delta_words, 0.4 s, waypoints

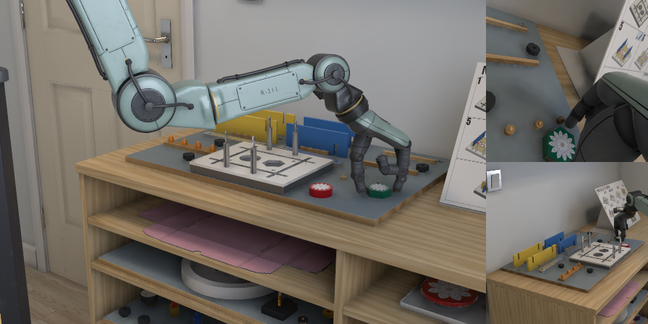R 273 456 1277, 0 100 0, 99 0 13, 35, tips 20 19 149, 19 94 150, 8 52 90, -13 48 80. Base. Camera 495, 0 31 95, 100 0 0

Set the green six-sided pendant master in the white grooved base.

R right 0 close 10t500507500i500492500m500500500r500500500 B500500500
